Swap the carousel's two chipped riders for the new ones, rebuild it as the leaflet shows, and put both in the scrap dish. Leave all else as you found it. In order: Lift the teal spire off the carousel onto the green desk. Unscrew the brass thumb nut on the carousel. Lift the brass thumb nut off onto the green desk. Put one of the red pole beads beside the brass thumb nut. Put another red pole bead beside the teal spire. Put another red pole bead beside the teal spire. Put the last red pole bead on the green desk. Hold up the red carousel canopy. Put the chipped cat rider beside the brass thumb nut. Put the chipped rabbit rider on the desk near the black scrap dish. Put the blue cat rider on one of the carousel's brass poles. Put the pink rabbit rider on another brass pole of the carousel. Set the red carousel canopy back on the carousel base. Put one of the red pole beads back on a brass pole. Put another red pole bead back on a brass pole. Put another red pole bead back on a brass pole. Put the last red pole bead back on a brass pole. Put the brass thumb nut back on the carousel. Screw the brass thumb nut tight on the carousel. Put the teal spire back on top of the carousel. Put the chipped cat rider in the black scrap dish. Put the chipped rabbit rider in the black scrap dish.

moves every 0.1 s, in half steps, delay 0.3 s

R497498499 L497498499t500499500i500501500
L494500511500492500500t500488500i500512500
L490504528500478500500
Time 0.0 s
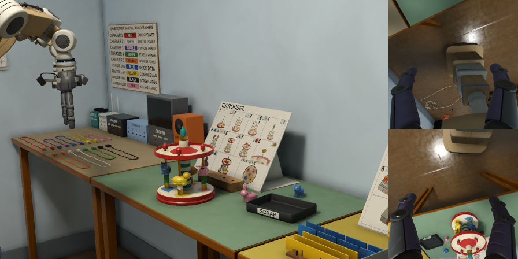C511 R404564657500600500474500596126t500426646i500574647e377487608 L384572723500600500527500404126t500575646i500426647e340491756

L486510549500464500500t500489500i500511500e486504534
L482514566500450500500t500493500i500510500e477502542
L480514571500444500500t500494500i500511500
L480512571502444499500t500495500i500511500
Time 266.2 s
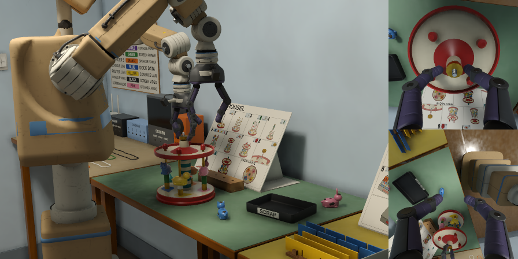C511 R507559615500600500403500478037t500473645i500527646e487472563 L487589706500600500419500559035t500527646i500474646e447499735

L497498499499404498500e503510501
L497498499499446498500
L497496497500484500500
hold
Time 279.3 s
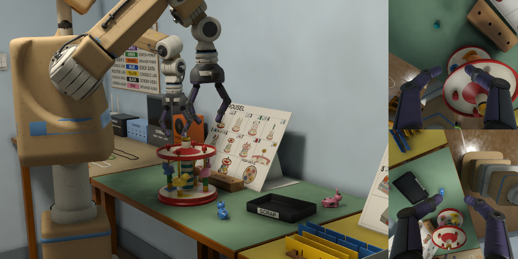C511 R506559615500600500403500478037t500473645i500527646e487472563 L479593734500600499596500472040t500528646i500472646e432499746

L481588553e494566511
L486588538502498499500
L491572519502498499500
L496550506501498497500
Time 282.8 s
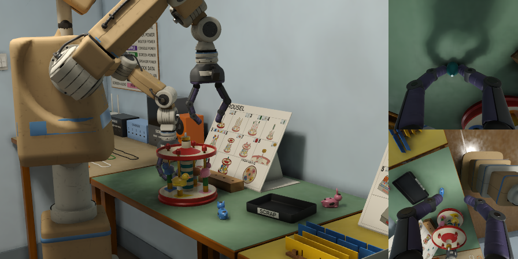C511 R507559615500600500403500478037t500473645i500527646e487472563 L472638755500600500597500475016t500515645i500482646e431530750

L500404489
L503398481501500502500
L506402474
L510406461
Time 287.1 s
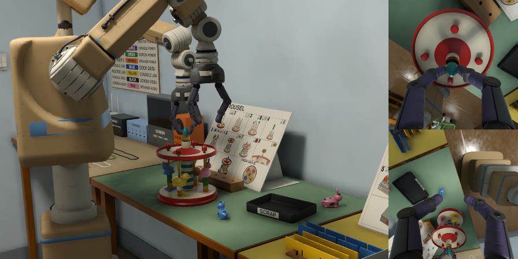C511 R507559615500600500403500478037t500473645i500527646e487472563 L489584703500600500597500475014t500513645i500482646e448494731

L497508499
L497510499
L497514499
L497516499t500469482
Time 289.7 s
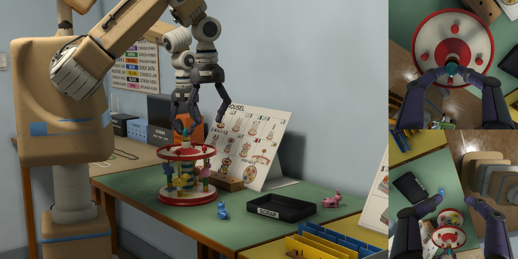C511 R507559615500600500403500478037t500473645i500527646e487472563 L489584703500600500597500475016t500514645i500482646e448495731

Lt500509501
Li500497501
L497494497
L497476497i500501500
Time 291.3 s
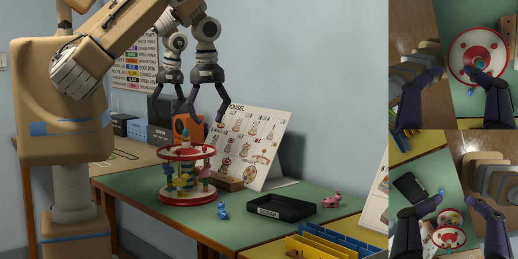C511 R506559615500600500403500478037t500473645i500527646e487472563 L469566697479597512581510558035t500526646i500474646e444475719

L468516490517462504500
L484510494508482503500
hold
hold
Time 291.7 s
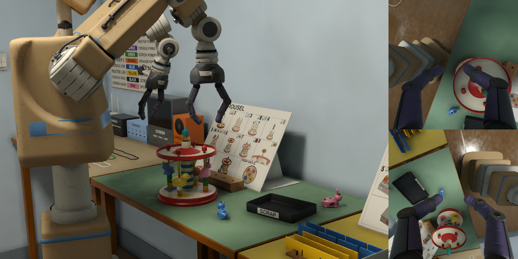C511 R507559615500600500403500478037t500473645i500527646e487472563 L459568694469593518551501586035t500526646i500474646e445474715

hold
B500501497
B501502490
B502503479
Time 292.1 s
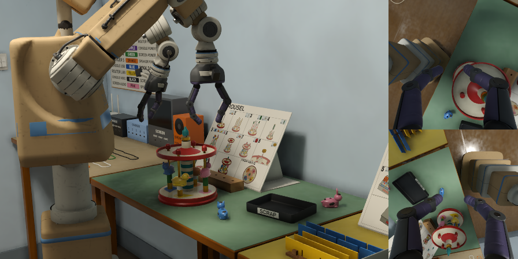C511 R507559615500600500403500478037t500473645i500527646e487472563 L458569694467593518547500588035t500526646i500474646e446475715

B504505469
B505508460
B506509450
B506510442
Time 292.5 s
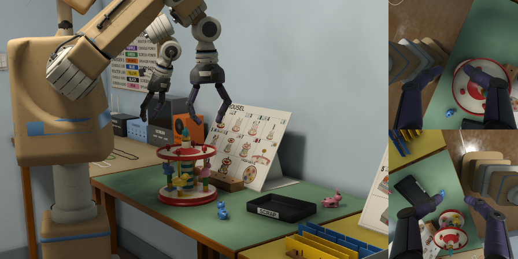C511 R507559612500600500402500482037t500473645i500527646e485472562 L461569693468593519551500586035t500526646i500474646e450475714

B507511436
B508513430
L497498499 B509514425
B509514422
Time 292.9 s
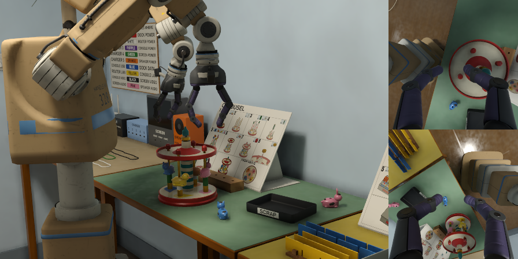C511 R506559599500600500400500501037t500473645i500527646e475472554 L476569687472593525566500575035t500526646i500474646e470475710

B509514420
B509514421
B510513423
B509513427
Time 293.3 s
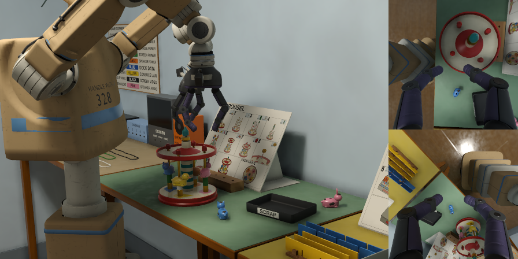C511 R502559584500600500403500524037t500473645i500527646e461472547 L494569677478593531582500558035t500526646i500474646e493475700

B508513430
B507511436
B507510442
B506509449
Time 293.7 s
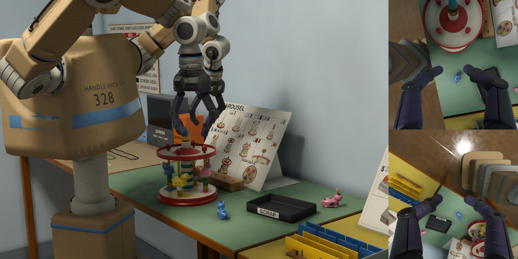C511 R496559572500600500410500543037t500473645i500527646e450472544 L506569664485593535592500540035t500526646i500474646e508475690

B504508459
B503506469
B503504479
B502502489
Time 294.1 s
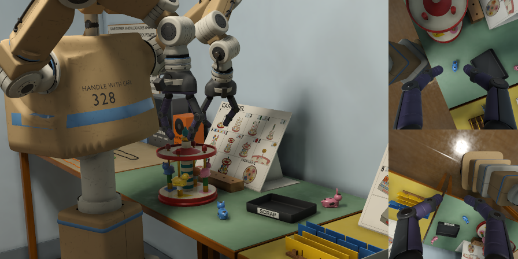C511 R488559562500600500419500559037t500473645i500527646e436472544 L515569651491593537597500523035t500526646i500474646e523475674

hold
hold
hold
hold
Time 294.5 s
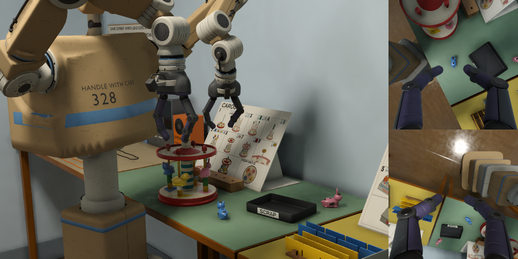C511 R486559560500600500422500562037t500473645i500527646e433472544 L517569648493593537598500518035t500526646i500474646e526475670

hold
L498526501t500503500i500497500
L496558502
L496584502
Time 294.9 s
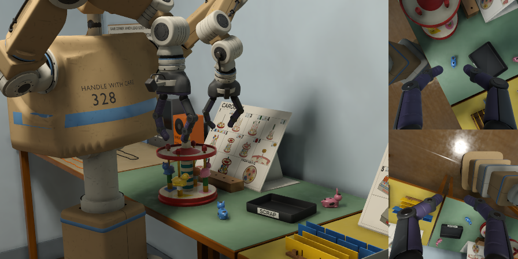C511 R486559561500600500421500562037t500473645i500527646e434472544 L517569648493593537598500519035t500526646i500474646e526475670

L496600502
L496606502
L497608503e528592469
L497606503e525594477
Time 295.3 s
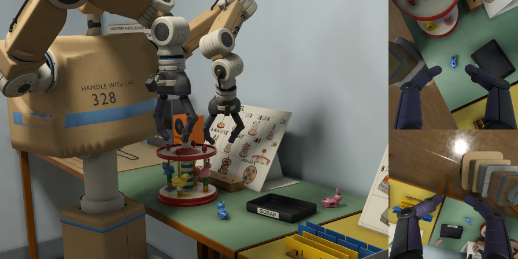C511 R486559560500600500421500562037t500473645i500527646e434472544 L517584648493592538598500519041t500529646i500472646e530483666

L496604502e517596480
L496582502e513582490
L496558502
L498528501
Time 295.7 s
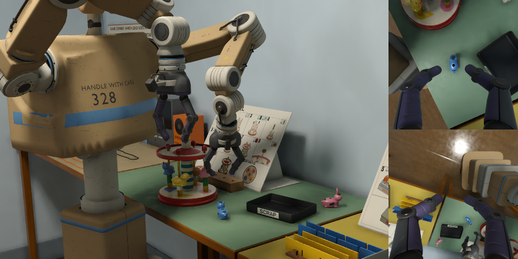C511 R486559560500600500421500562037t500473645i500527646e434472544 L516608649492592538598500519041t500529646i500471646e536503658

L498508501
L498498501497500499500
hold
hold
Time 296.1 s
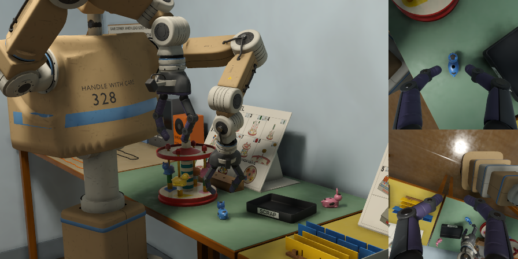C511 R486559561500600500421500562037t500473645i500527646e434472544 L516619649493592538598500519041t500529646i500471646e537516656

hold
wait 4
L498522501
L498546501e500550494
L498560501e498566494
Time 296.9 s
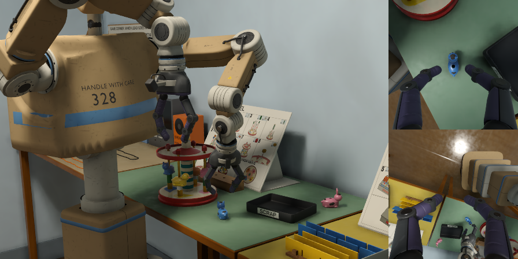C511 R486559560500600500421500562037t500473645i500527646e434472544 L516619649493593537598500519041t500529646i500471646e538516657

L498566501
L499554503
L498534501
L498516501e497520499
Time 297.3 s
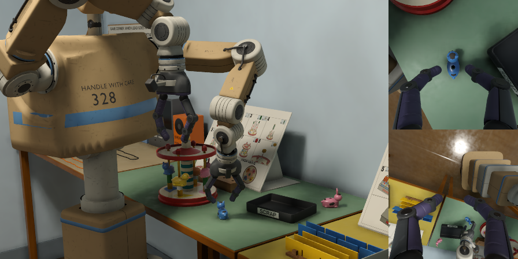C511 R486559560500600500421500562037t500473645i500527646e434472544 L516628649493593537598500519041t500529646i500471646e537525656

Le500512506
hold
hold
hold
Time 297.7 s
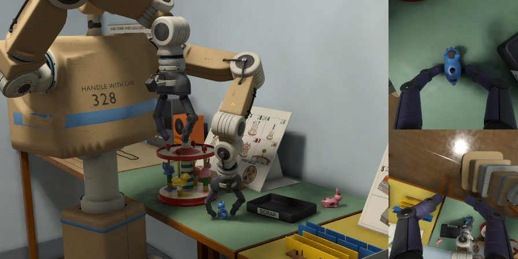C511 R486559560500600500421500562037t500473645i500527646e433472544 L516637649493593537598500519041t500529646i500471646e536532655

hold
Lt500495500i500505500
hold
Lt500495500
Lt500495500i500505500
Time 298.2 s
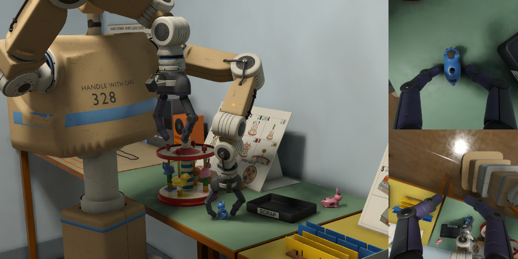C511 R486559560500600500421500562037t500473645i500527646e434472544 L516637649493593537598500519041t500529646i500471646e536533656

Lt500495500i500505500
Lt500495500
Lt500499500i500501500
Lt500496499i500507498
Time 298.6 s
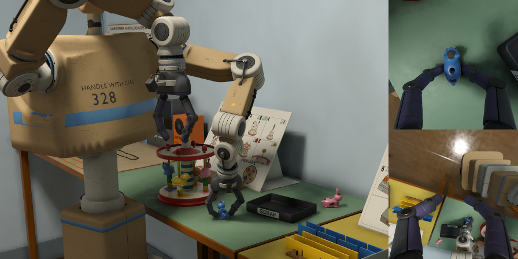C511 R486559560500600500421500562037t500473645i500527646e434472544 L516637649493593537598500519030t500523646i500476646e536533656

Lt500492497i500513496
Lt500489496i500517494
hold
L498496501t500489496i500516494
L498484501
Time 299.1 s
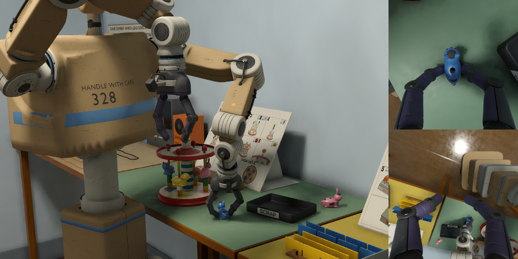C511 R486559560500600500421500562037t500473645i500527646e434472544 L516637649493593537598500519025t500520646i500479646e536533656

L498468501
L503458503
L516458508500504500500
L539462516500508500500
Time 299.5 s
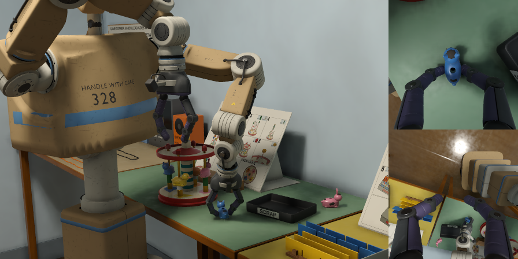C511 R486559560500600500421500562037t500473645i500527646e434472544 L516635649493593537598500519023t500520646i500480646e537530656

L568468528502512499500
L586476535502514499500
L592484538500516500500
L596488538500516500500
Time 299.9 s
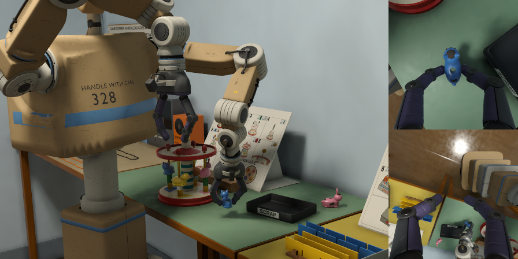C511 R486559560500600500421500562037t500473645i500527646e434472544 L521628650494593536599500516023t500520646i500480646e539525660

L594490539500516500500e510494535
L579494532502514499500e507504521
L560496525501512497500
L537496515
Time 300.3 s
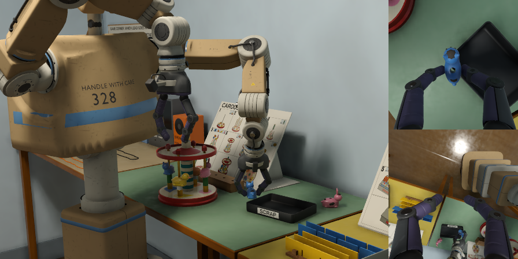C511 R486559561500600500421500562037t500473645i500527646e434472544 L542625659498593537600500504023t500520646i500480646e543520669

L514496507
hold
hold
hold
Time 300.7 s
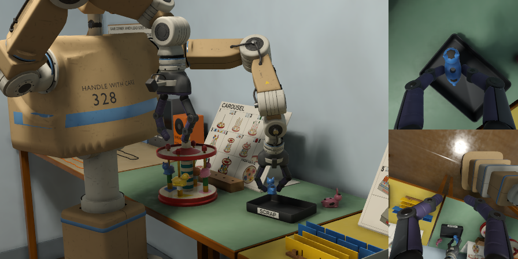C511 R486559561500600500421500562037t500473645i500527646e433472544 L556624664501593537600500496023t500520646i500480646e544520673

hold
hold
L495496498
hold
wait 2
